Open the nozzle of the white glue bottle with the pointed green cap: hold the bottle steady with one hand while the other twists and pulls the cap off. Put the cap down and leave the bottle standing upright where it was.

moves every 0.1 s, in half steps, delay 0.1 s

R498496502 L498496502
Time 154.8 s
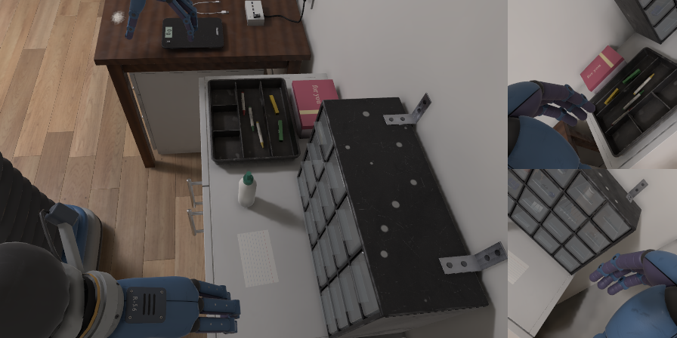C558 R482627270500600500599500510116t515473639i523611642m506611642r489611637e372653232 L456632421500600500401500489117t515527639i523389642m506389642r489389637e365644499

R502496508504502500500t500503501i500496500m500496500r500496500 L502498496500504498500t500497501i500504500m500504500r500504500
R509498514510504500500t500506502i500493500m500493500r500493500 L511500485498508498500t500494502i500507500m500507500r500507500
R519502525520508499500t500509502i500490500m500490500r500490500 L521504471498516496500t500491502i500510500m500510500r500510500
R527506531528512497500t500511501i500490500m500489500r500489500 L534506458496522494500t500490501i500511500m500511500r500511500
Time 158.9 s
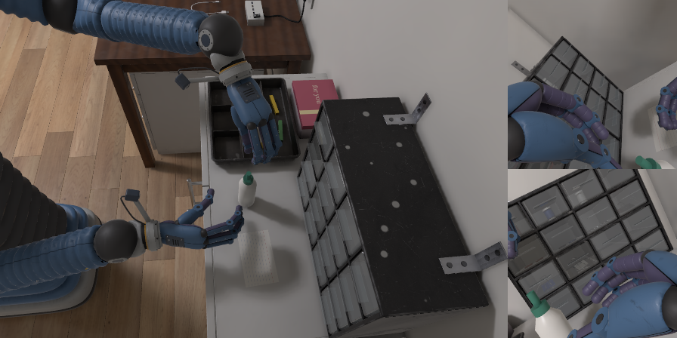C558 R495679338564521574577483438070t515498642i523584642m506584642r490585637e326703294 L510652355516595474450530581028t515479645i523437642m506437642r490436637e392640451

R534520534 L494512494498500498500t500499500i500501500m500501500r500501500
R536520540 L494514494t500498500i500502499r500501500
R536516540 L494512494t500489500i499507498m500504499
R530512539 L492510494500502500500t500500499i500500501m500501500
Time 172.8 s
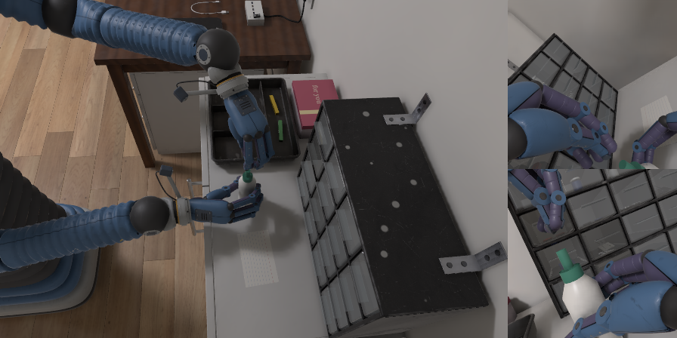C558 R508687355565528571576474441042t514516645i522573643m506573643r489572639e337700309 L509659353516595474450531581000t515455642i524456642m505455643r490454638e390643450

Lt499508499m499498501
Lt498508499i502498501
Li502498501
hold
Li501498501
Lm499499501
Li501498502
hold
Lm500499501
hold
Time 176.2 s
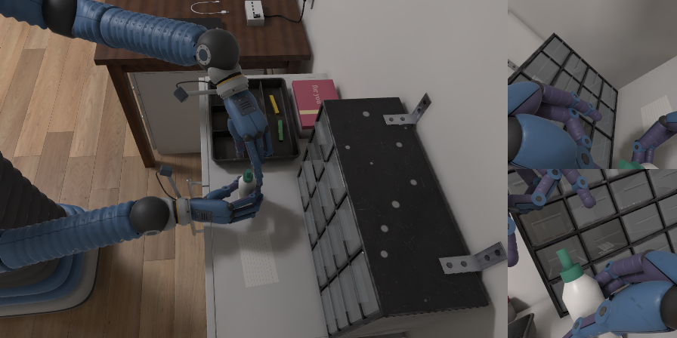C558 R508687355565528571576474441040t515518646i523573643m506573643r489572639e337700309 L509659353516595474450531581070t511517640i522398647m503466595r492474590e390643450

Lt503505499i496495497m500501497
Lt501502499m500499499r500500497
Lt501502499m500500498
Lm500499499
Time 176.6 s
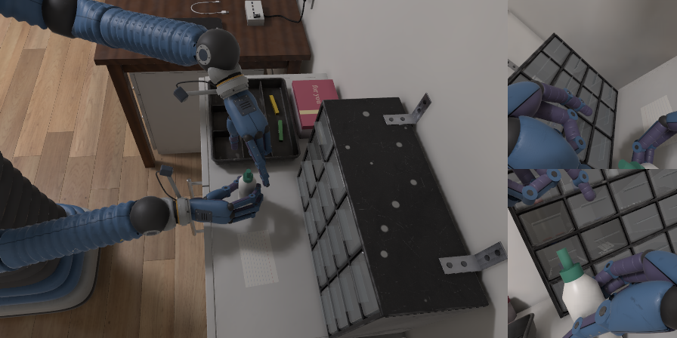C558 R508687355565528571576474441040t515517646i523573643m506573643r489572639e337700309 L509659353516595474450531581087t514528637i516389643m503464586r492471574e390643450

Lt501500501m500499499r500499498
Lm500500498
Lm500499500
Lm500501499r500499499
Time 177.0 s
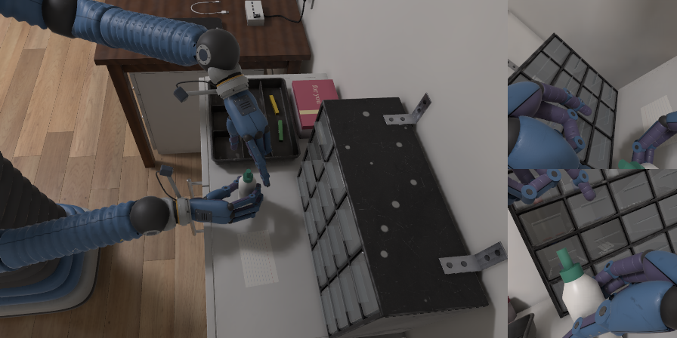C558 R508687355565528571576474441040t515517646i523573643m506573643r489572639e337700309 L509659353516595474450531581088t515528638i516389643m503462584r491469571e390643450

Lt500498501i499502500m500501499
L498498500t500495502i499505500
L498500502500502498500t500492503i500508500
L498504502t500490502i500510500
L498504502t500490501i500510500
L496504500t500492502i500510499
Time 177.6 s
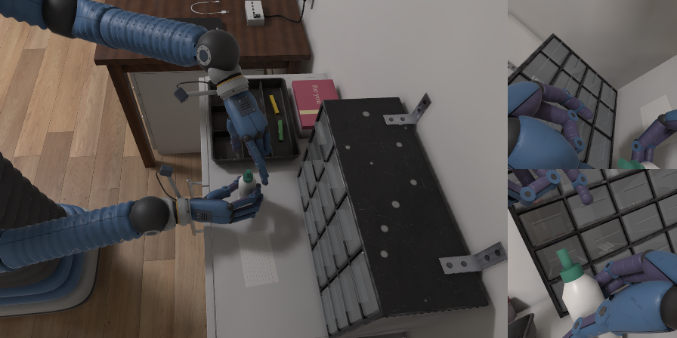C558 R508687355565528571576474441040t515517646i523573643m506573643r489572639e337700309 L509659353516595474451531582075t515520641i515397643m503463583r491468570e390643450

L496504500t500492501i500510500
L496504502t500489501i500511500
L498502502t500488500i500511500
Lt500495499i500511500
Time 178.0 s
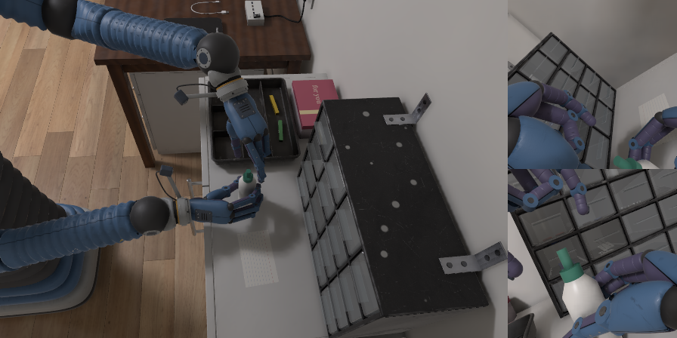C558 R508687355565528571576474441040t515517646i523573643m506573643r489572639e337700309 L509661353516595474451531582057t515508643i515410642m503463583r491468570e390644450

Lt500497500i500511500
Lt500497498i500511500
Lt500493499i500511500
Lt500494501i500512500
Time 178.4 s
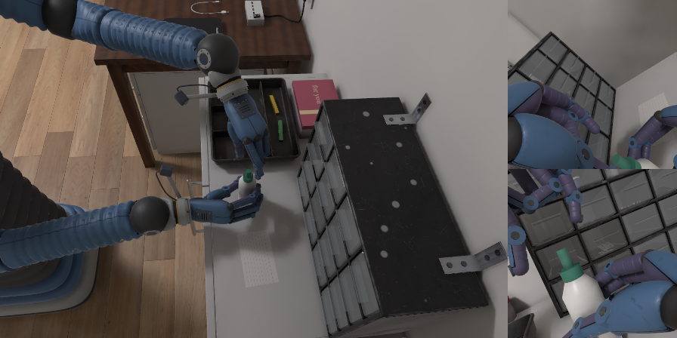C558 R508687355565528571576474441040t515517646i523573643m506573643r489572639e337700309 L509661353516595474451531582045t515503643i515423642m503464583r491468570e390644450

Lt500492501i499513500
Lt500490501i499512499m501499501
Lt500489501i499507499
Lt500489501i500508499
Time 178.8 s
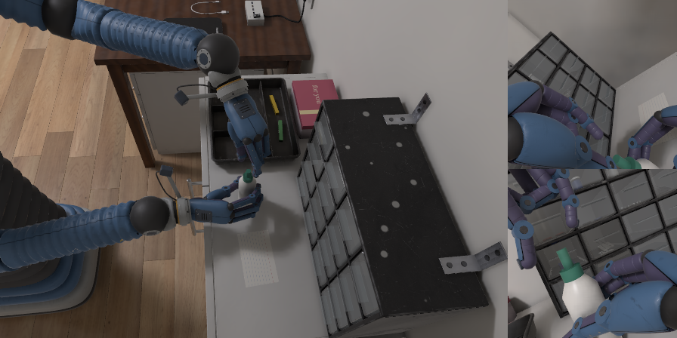C558 R508687355565528571576474441040t515517646i523573643m506573643r489572639e337700309 L509661353516595474451531582030t515494644i515432643m503465581r491468570e390644450

Lt500489500
Lt500501500i500503499
Lt500494501i500511497m500498500r500500499
Lt499500500i499502499m499499502
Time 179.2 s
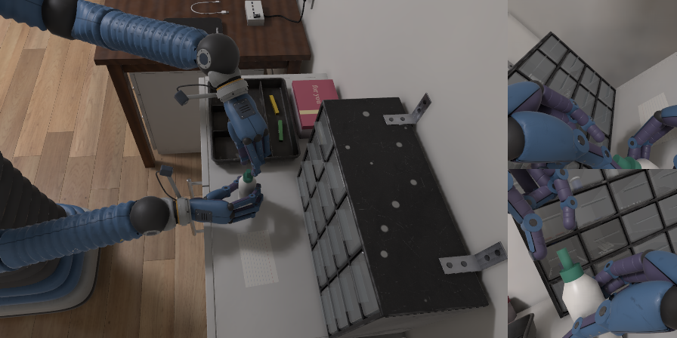C558 R508687355565528571576474441040t515517646i523573643m506573643r489572639e337700309 L509661353516595474451531582018t515482644i516435643m504465581r491468570e390644450

Lt500496500i499504500r500501500
Lt500498500r500500501
Lt500496500
Lt500499500i500503499
Lt500489500i501513495m499498499r500500498
Lt500500499i500503500m499499501r500501500
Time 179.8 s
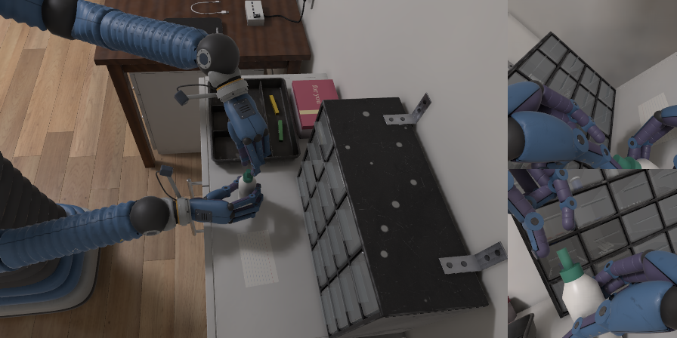C558 R508687355565528571576474441040t515517646i523573643m506573643r489572639e337700309 L509661353516595474451531582013t515479645i516437643m504465582r491468571e390644450

L498498498508500504500t500498500i500502499r500501500
L498502496517500511500t501490500i501510497m499499500r500499498
L500504492525500515500t500501500i501501500m497499502r500499500
L502510492529498517500
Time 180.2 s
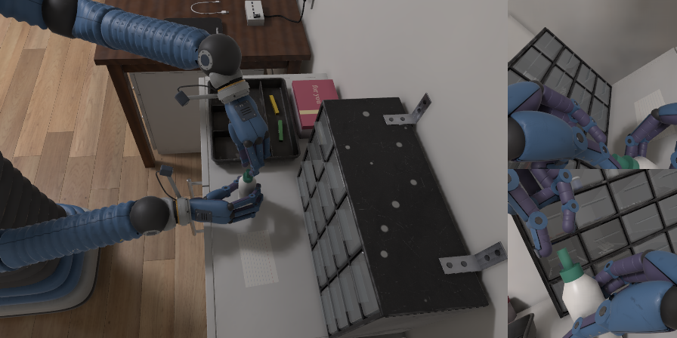C558 R508687355565528571576474441040t515517646i523573643m506573643r489572639e337700309 L508662353513597479450525583007t515474645i518441641m503465581r491469570e392641449

L500514494525498515500m498499503
L500516498517500511500
L498512498i499500500
R498498502 L498506500m498499501
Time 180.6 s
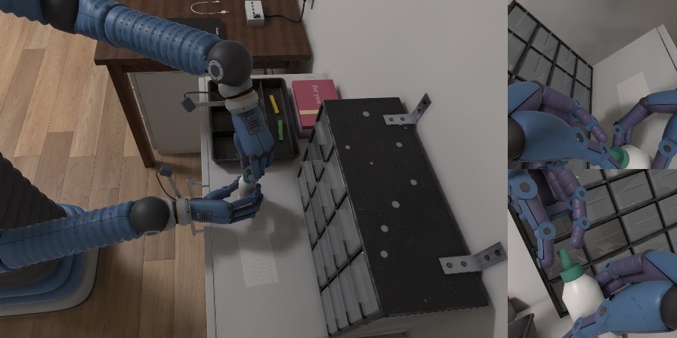C558 R508687355565528571576474441040t515517646i523573643m506573643r489572639e337700309 L509666352502600496448505585010t515477644i519440642m501465582r491468571e397633442

L498502502
Li500501500
Lm498499501r500501500
Lr499501500
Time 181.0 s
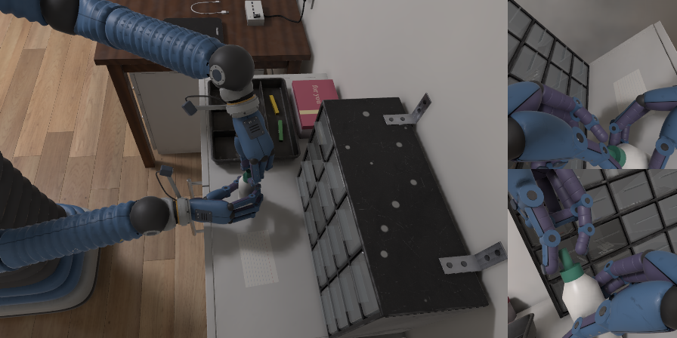C558 R508688355565528571576474441040t515518646i523573643m506573643r489572639e337700309 L509667352502600497448504585011t515477644i521439643m500465582r491468571e397633441

hold
Li499501500
Lr499501500
Rt500523499r500494498 L496496504i500501500
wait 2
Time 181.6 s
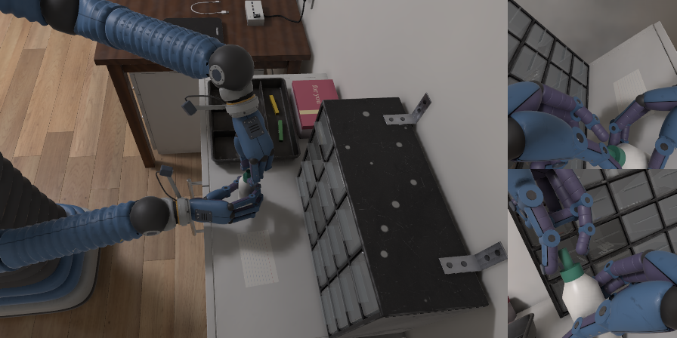C558 R508688355565528571576474441040t515517646i523573643m506573643r489572639e337700309 L508667352502600497448504585011t515477644i522439643m500465582r489468571e397633442

hold
L498496504490500494500
L496496508479500487500
L495498512471500483500r499500499
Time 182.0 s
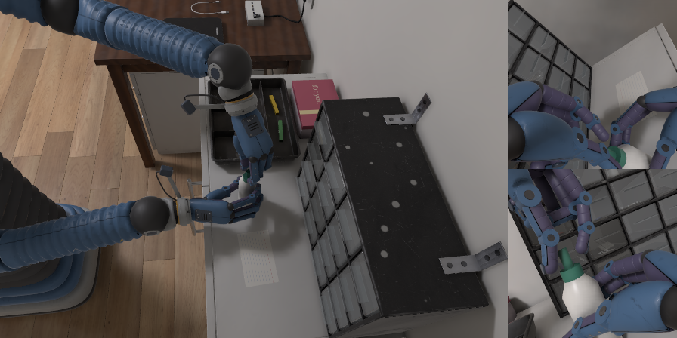C558 R508688355565528571576474441041t515517646i523573643m506573643r489572638e337700309 L509667352505600492448509585011t515477644i522439643m500465582r489468571e396634443

L496496510469498482500t500498500i499500499m500499501r500500499
L498498508477498487500t500496500i499504499
L498498504486500491500i499503500
L498496500492500494500i499502500
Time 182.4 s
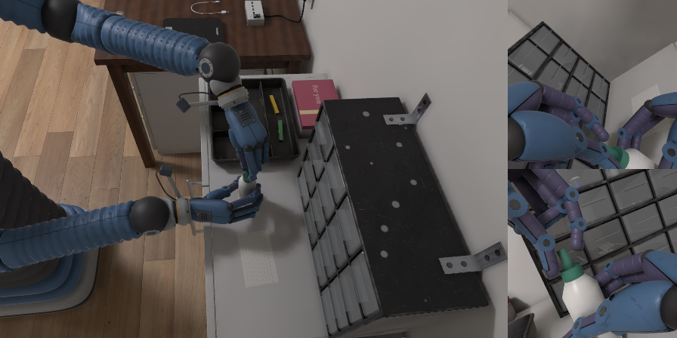C558 R508687355565528571576474441041t515517646i523573643m506573643r489572638e337700309 L509667353515595475450530581008t515475644i522439642m500465582r489468571e389645449

Li500503500
L498498502500500500500
L498496502
Li499504499
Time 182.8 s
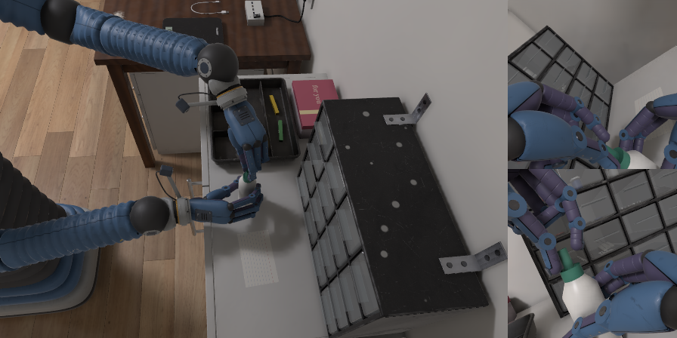C558 R508687355565528571576474441041t515517646i523573643m506573643r489572638e337700309 L509667353517595473450532581006t515473644i522440643m500465582r489468571e388647449

Lt500497500i500502498m500499500
Lt500493500i500505497m500499498r500500497
Lt500501500i500501500m500499501r500501500
Lt500502500i499499501
L496498496i498498502m501500501r501501501
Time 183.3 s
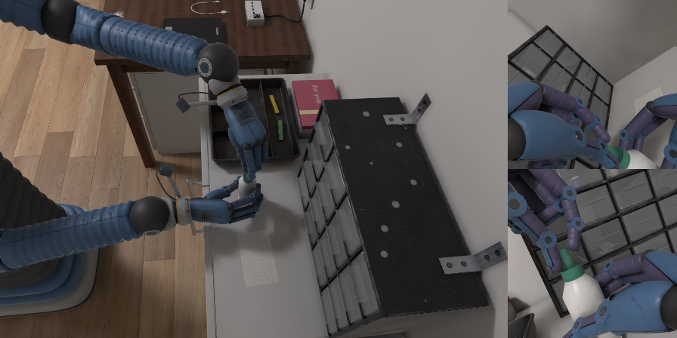C558 R508688355565528571576474441040t515517646i523573643m506573643r489572638e337700309 L509667353517595473450532581002t515470645i522443641m500464581r488468569e388647449

Li497501500m502500500e504494496
Li497502500m503500499
Lt500499500i497501499r501500500
Lt500494500i498504498m502500498r501499498
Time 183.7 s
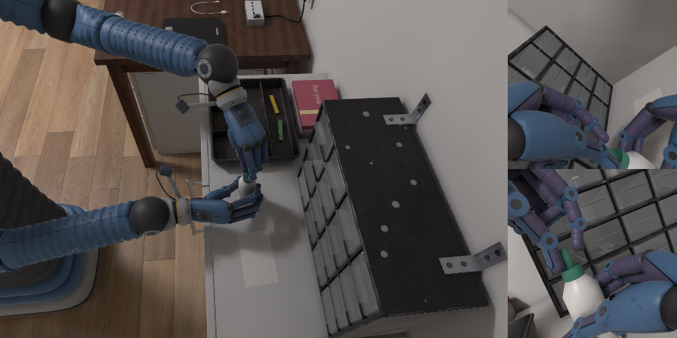C558 R508688355565528571576474441041t515517646i523573643m506573643r489572638e337699309 L509667353517595473450532581006t515473644i520441643m502465582r489469570e388646450

Lt501489500i499508497m502500496r501499496
Lt501488500i500509497
L498496502t500491500i499506498m501500497r500499496
Lt500488499i499508496m501500496r500499496
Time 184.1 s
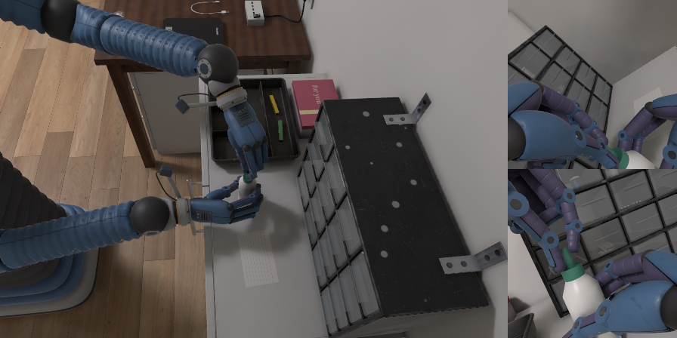C558 R508688355565528571576474441040t515517646i523573643m506573643r489572638e337699309 L509667353517595473450532581000t515469645i518445641m504465579r490468567e388646450

Lt500488499i499509496
Lt501487499i500510496m501500496r500499497
Lt501486499m501500496r500499497
Lr500499497
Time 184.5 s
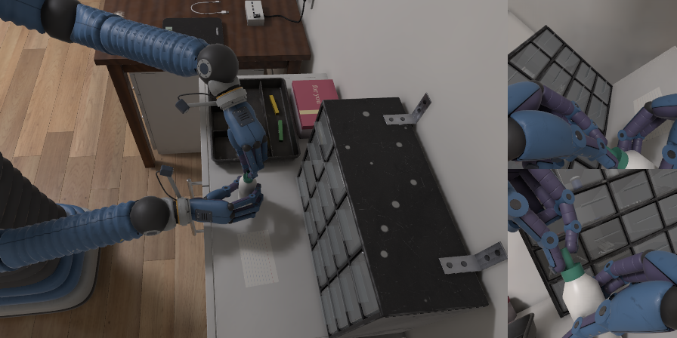C558 R508688355565528571576474441040t515517646i523573643m506573643r489572638e337699309 L509667353517595473450532581000t515469645i517445641m505464577r490467563e388646450

Rt499523499i498481495m500491497r501495499 Li500510496m501500496r501499497
hold
L498494500500498500500t500483498i500513495r500499498
L498494500500488500500t501472495i502522489m501500496r500499499
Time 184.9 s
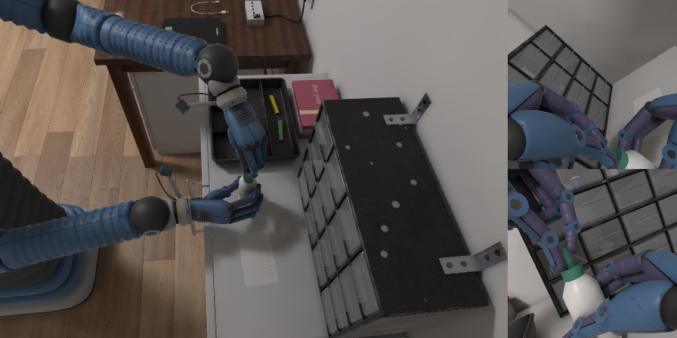C558 R508688355565528571576474441041t515517646i522573643m506573643r490572639e337699309 L509667353517595473450532581000t515469645i516445641m506464576r491465559e388646450

L496494500498478500500t501468494i503525487
L496492500498476498500t501467494i504527486
L496486498500480498500i505528486m500500496
L496482498500486500500i505528486
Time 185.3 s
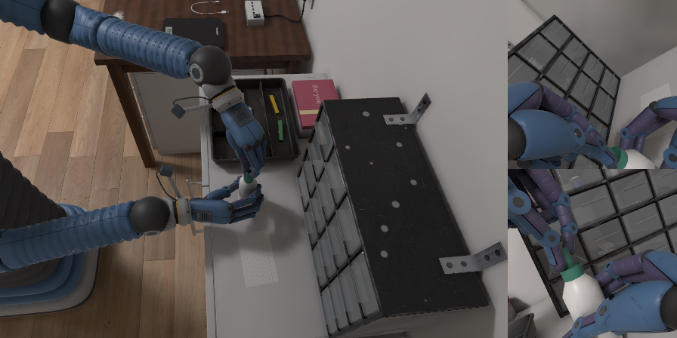C558 R508688355565528571576474441041t515518646i522574643m506573643r490572639e337699309 L509667353520595475441532574000t515467644i514445641m506464575r491464558e386648451

L498478498t501468494
L498476500498496498500
L498476500498496498500
L496480502500496500500
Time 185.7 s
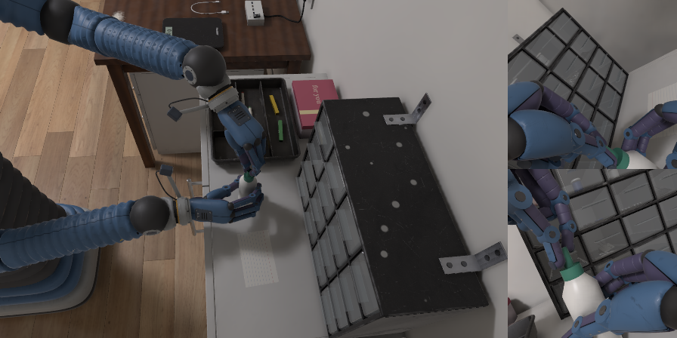C558 R508687355565528571576474441040t516518646i523574643m506573643r490573639e337699309 L509665353521595476436532570000t514467644i515446641m506464574r491464558e386649451

Lt501467493i504526486m501500496
R498502502
L498492500i504528485m501500496
hold
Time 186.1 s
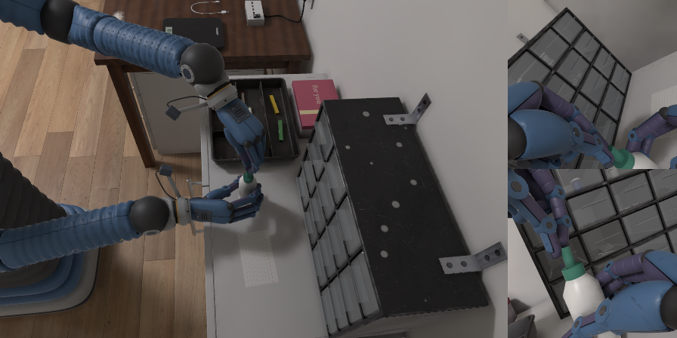C558 R508687355565528571576474441040t516518646i523574643m506573643r490572639e337699309 L509664353522595477435532569000t513463643i516449641m506463573r491464558e386649452

L498490500t503463491i504532481m501500496
L496488500t506461491
L496486500t506459490i505533480
L496490502t506459488i505533479m501500496
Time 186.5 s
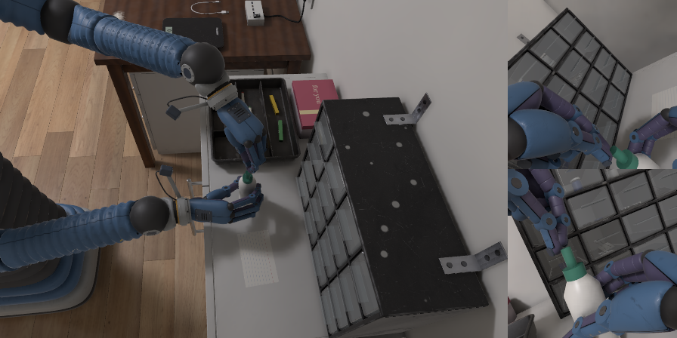C558 R508688355565528571576474441040t515518645i522573643m506573643r490573639e337699309 L509663353522595477435532569000t512460643i517452641m506462573r491464558e386648451

L498494502i505534479
hold
Lm501500496
Lt507459488i506535478m501500496
L498496502498500502500t506461489i505533479m501500497
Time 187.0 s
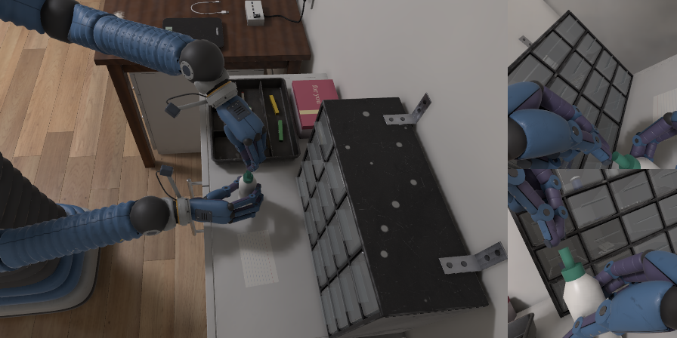C558 R508688355565528571576474441040t515518645i522573643m506573643r490573639e337699309 L509662353522595477435532569000t512460643i516452641m506462573r491464558e387648452

L498496502492496506500t504478496i503521489m501501500r500502503
L500496502484492509500t503504501i501500498m500500502r500502506
L500498504475490513500t502518501i499487502m500502506r500504511
L500498506471488517500t501518501i500486502m500502506
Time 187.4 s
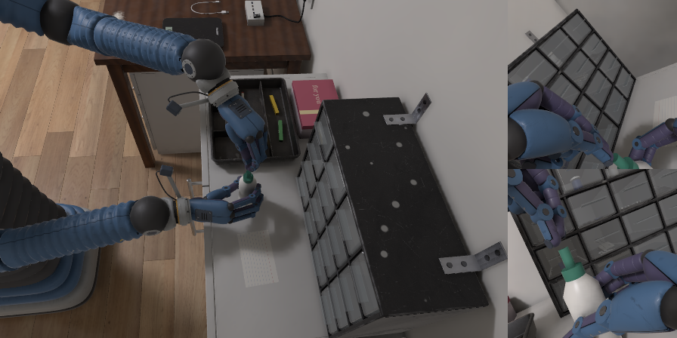C558 R508688355565528571576474441040t515518645i522573643m506573643r490573639e337699309 L509662353518594470431534563000t514463643i516451641m506462574r491466562e386649451

L500500506469488519500t499515500i499489502r500501506
L500500504469488519500m500500503
L498500504469488517500i499499500r500500501
R498496500 L498500504471488517500
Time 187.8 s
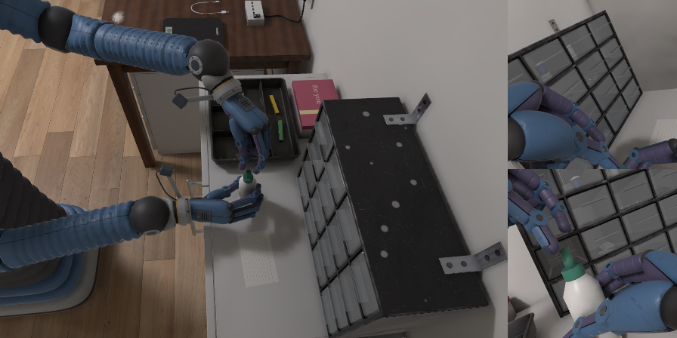C558 R508688355565528571576474441040t515518645i522573643m506573643r490573639e337699309 L508662353510586451421537549010t516476644i516438643m506465579r491468570e383654449

L498500504471488517500
L498500504469488519500m500500502
L498502504469486519500
L498500504469486519500
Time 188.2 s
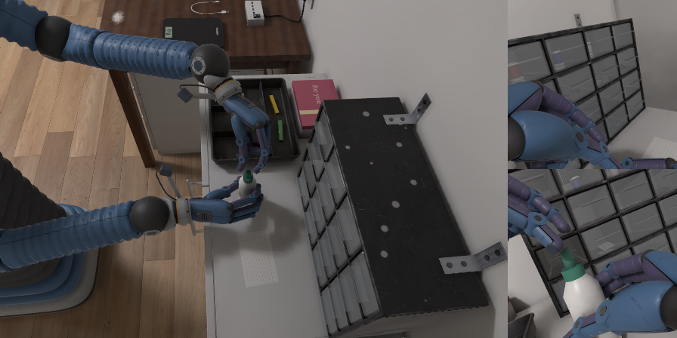C558 R508688355565528571576474441040t515518645i522573643m506573643r490573639e337699309 L508662353505574433413535533010t516476644i515437643m506465580r491469570e379660447

L498502504469488517500t499503499
L498502504469488517500e483520487
L498502502469488519500e488514499
L498502502471488519500t499504498e490510506
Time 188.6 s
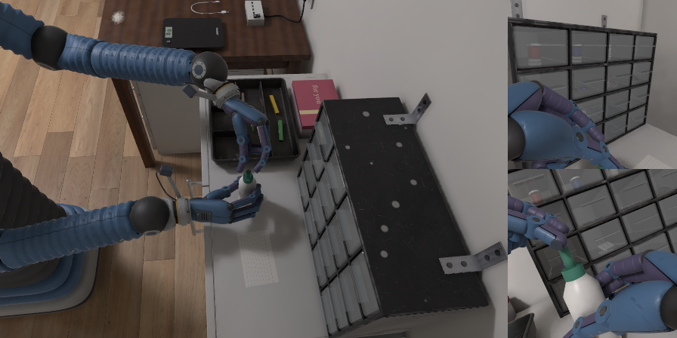C558 R508687355565528571576474441040t515518645i522573643m506573643r490573639e337699309 L508662352503558419406530518010t516476644i515437643m506465580r491469570e374666444

L498506504471488519500
L496508504469488517500
L496514502469486517500
L496518500471488517500
